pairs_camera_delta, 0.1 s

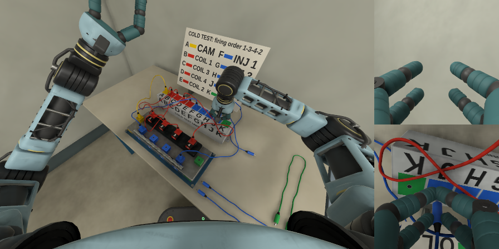R 152 -44 577, 11 38 92, -92 -32 24, 0, tips 18 -5 129, 19 4 129, -19 12 131, -19 -10 131. L -119 -272 258, 65 -73 -19, 60 34 73, 30, tips 19 23 131, 19 -24 131, -19 -24 131, -19 23 131. Base. Head -2 52. Camera 1399, 0 -61 -79

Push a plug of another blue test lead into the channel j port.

R: position x=+0 y=+8 z=+10 rotation rx=+0.2 ry=+0.0 rz=+0.0 thumb thumb_x=+0 thumb_y=+24 thumb_z=-16 index index_x=+0 index_y=-35 index_z=-31 middle middle_x=+0 middle_y=-43 middle_z=-34 ring ring_x=+0 ring_y=+42 ring_z=-34 | L: position x=+0 y=+0 z=+0 rotation rx=+0.0 ry=-0.1 rz=+0.0 grip=+1 thumb thumb_x=+0 thumb_y=+1 thumb_z=+0 index index_x=+0 index_y=+0 index_z=+0 middle middle_x=+0 middle_y=+0 middle_z=+0 ring ring_x=+0 ring_y=+0 ring_z=+0 | base forward=+0 left=+0 turn_left=+0.0 | head pan=+0.1 tilt=+0.0
